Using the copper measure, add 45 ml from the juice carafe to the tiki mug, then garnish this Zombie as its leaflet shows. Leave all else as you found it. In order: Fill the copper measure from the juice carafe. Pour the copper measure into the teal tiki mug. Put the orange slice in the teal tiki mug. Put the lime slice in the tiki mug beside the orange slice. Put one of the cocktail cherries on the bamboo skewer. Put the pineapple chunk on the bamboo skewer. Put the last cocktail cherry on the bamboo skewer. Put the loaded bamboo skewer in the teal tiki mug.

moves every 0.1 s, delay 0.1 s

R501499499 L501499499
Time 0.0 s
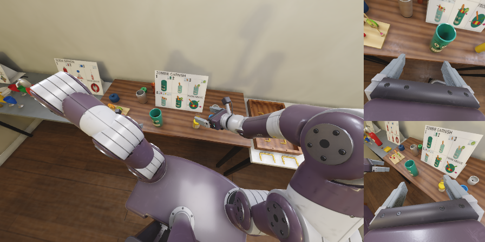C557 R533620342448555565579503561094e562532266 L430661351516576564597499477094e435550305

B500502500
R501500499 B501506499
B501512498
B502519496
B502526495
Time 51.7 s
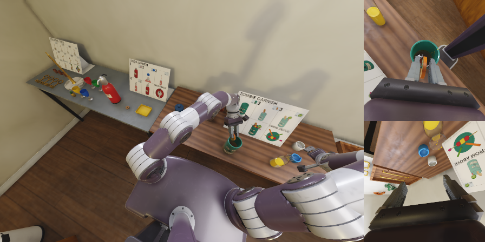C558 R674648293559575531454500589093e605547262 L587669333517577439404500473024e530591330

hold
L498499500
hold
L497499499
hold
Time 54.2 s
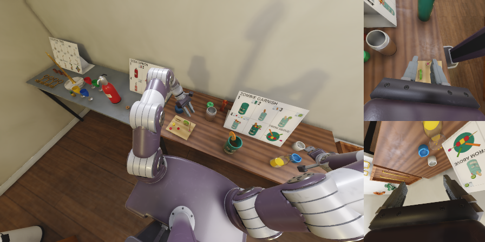C558 R674648293559574531454500589093e606547262 L520666375550577460438500421034e484574348

L490545506501490501500
L493535504501492500500
L496520501
L498508499
hold
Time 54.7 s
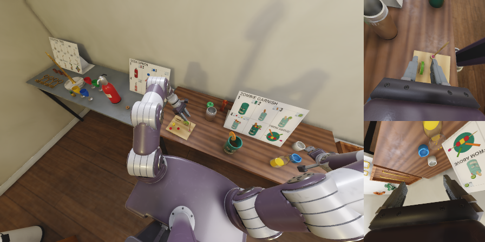C558 R674648293559574530454500589093e605547262 L516684377555577467449500414034e479587352

hold
hold
hold
hold
L500499500
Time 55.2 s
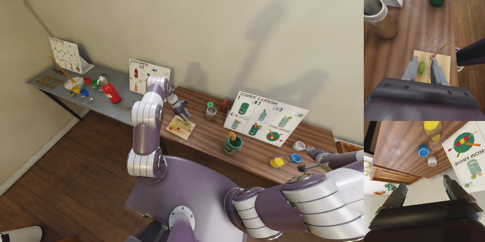C558 R674648293559574530454500589093e605547262 L516684377555577468449500414034e479587352

hold
hold
hold
L499508498500500501497
L499516498
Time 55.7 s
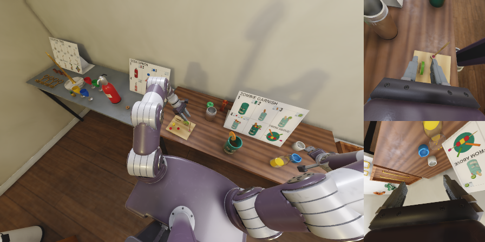C558 R674648293559574530454500589093e605547262 L516684378555577468449500414034e479587352

L499522498500500500497
L499522499
L499520499500500500497
L499515499
L499508499
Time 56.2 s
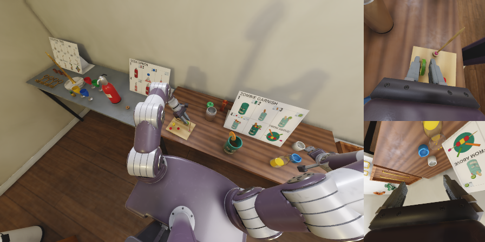C558 R674648293559574530454500589093e605547262 L516695377554577467449499414026e480596354

L499502499
hold
L499499499501500500497
hold
L499499499500500500497
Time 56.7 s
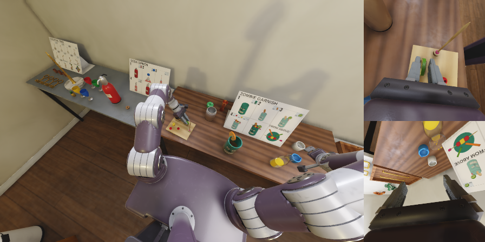C558 R674648293559574530454500589093e605547262 L516697377554577468449500414023e480597354

hold
L500499500500500500497
hold
L499499499500500500497
hold
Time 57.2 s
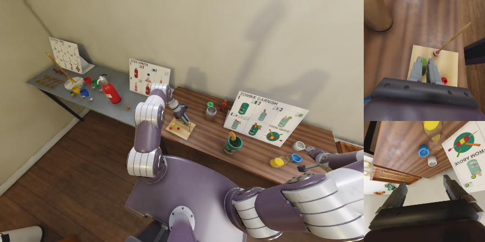C558 R674648293559574530454500589093e605547262 L516697377554577468449500414014e480597354

L499499499500500500497
hold
L500499499500500500497
hold
hold
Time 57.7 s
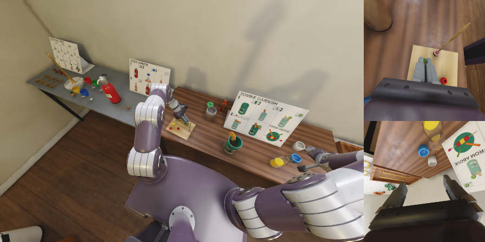C558 R674648293559574530454500589093e605547262 L516696377554577467449499414008e480597354

hold
L499491500
L500481499500499500500
L506470495501497500500
L513463489500494500500
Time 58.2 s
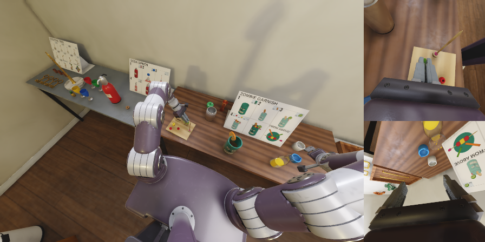C558 R674648293559574530454500589093e605547262 L517692377554578468450499413007e480594353

L520458485500491500500
L525455482500489500500
L527454480500489499500
L527455479499489499500
L530461478499488499500
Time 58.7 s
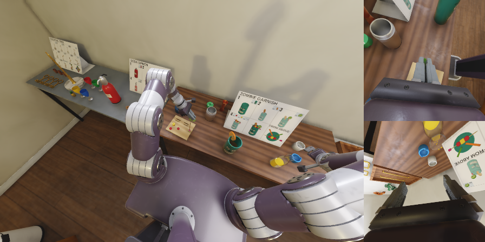C558 R674648293559575530454500589093e605547262 L528670369559578479466501406007e484571343

L534470475499488500500
L538482472499488500500
L541490469500487499500
L543496467500487499500
L544498466500487500500
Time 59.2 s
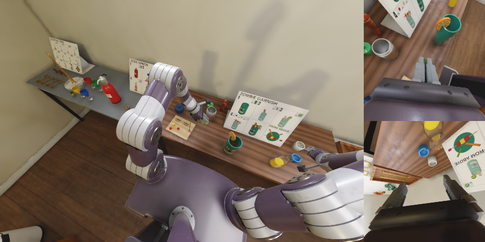C558 R674648293559575530454500589093e605547262 L548659355563578493489500401007e493557327

L543499466500487500500
L543499466500487499500
L543500466500487499500
L543501467500487499500
L540501469500488499500
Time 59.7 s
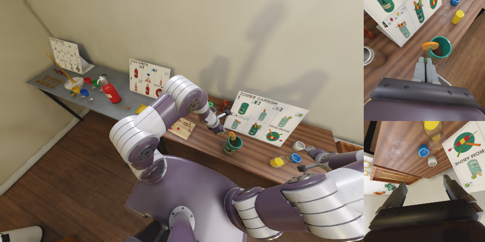C557 R674648293559575530454500589093e605547262 L571659338562578508512500401007e504556310

L535501471500490499500
L529501475501492500500
L523501481501493500500
L514500489500496499500
L504499495
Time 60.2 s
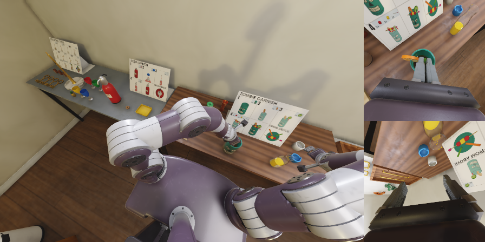C557 R674648293559575530454500589093e605547263 L587660325560578518528501404007e510563297

hold
hold
L507499503
L516499506
L523501509
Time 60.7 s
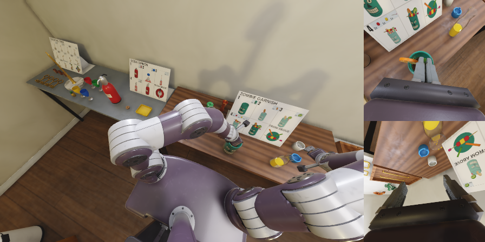C557 R674648293559574531454500589093e605547263 L590660326561577518528500404007e511564297

L525501511
L522501511500500499500
L517501508
L508501504
hold
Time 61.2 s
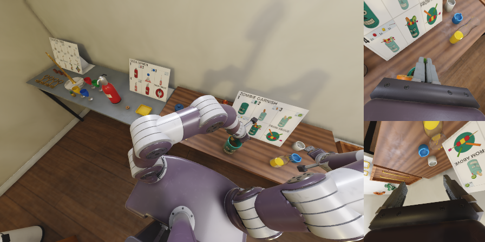C557 R674649293559575530454500589093e605547262 L601662330561577517528500404007e522566301

L499498500
hold
hold
hold
L498500499
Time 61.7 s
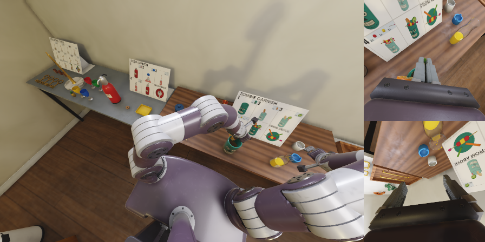C557 R674648293559575531454500589093e605547262 L602662330561577518528500404007e523566302

L498501499
L498503499
L498505499
L499505499
L499505499
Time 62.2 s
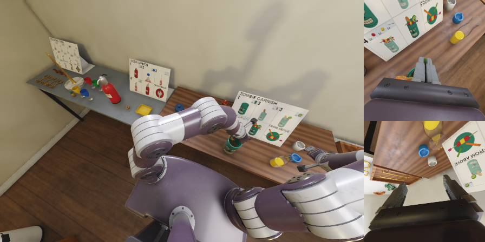C557 R674648293559575531454500589093e605547262 L602663330561577518528500404007e522568302

L499505499
L499505499
L498505499
L498505500
L498504500
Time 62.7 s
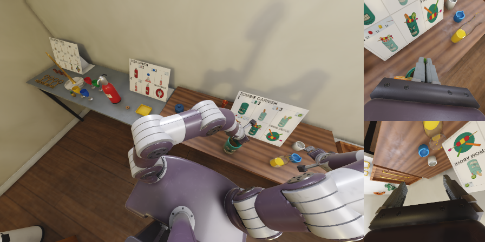C557 R674648293559575531454500589093e605547262 L602667330561577518528500404007e522571302

L499504500
L499505499
L499505499
L499504499
L498499499
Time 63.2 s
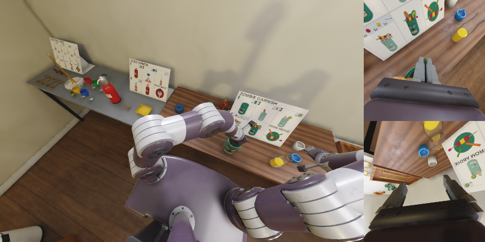C557 R674648293559574531454500589093e605547262 L602669330561577518528500404007e523574302

hold
L499499500
hold
hold
hold
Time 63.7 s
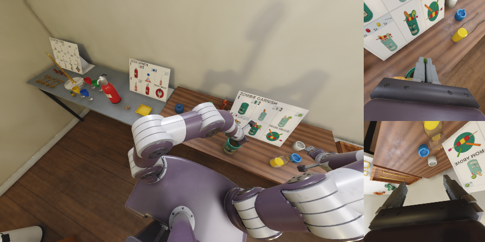C557 R674648293559575531454500589093e605547262 L602669330561577518528500404007e522574302

L499499500500500500517
hold
hold
L499498499501500500500
hold
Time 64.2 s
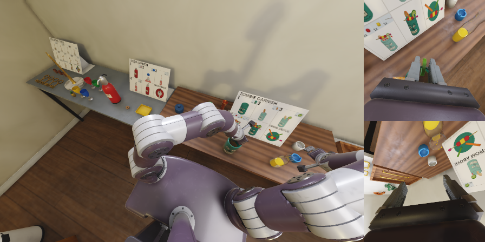C557 R674649293559575531454500589093e605547262 L602669330561577518528500404024e523574302

hold
hold
hold
L496486499
L493473499
